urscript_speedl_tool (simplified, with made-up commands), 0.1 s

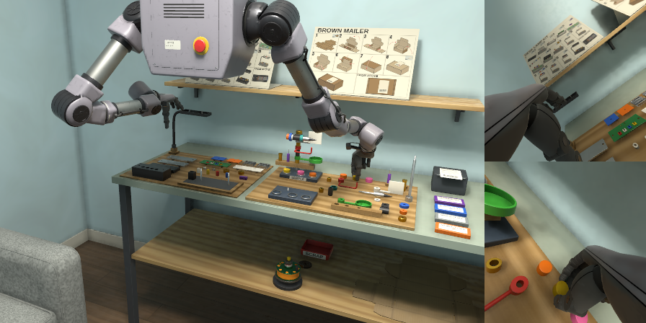R 483 564 1622, 0 100 0, 6 0 100, 23, tips 15 26 125, 22 65 126, 5 64 126, -11 40 66, -27 38 60. L -275 347 1685, 19 86 46, -34 50 -79, 96, tips 15 12 123, 26 -105 124, 5 -106 125, -16 -106 122, -40 -102 103. Base. Camera 1377, 1 30 95, 100 -2 0

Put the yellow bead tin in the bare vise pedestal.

right: speedl(in_tool([0.000, 0.000, 0.000, 0.00, 0.00, 0.00]), a=5)
right: rq_move(236)
right: set_thumb([0.004, 0.046, -0.014])
right: set_index([-0.004, -0.020, -0.005])
right: set_middle([0.000, -0.011, -0.011])
right: set_ring([0.000, 0.000, -0.021])
right: set_little([0.000, 0.000, -0.015])
left: speedl(in_tool([0.000, 0.000, 0.000, 0.00, 0.00, 0.00]), a=5)
left: rq_move(0)
left: set_thumb([0.000, 0.000, 0.000])
left: set_index([0.000, 0.000, 0.000])
left: set_middle([0.000, 0.000, 0.000])
left: set_ring([0.000, 0.000, 0.000])
left: set_little([0.000, 0.000, 0.000])
set_base([0.000, 0.000, 0.00])
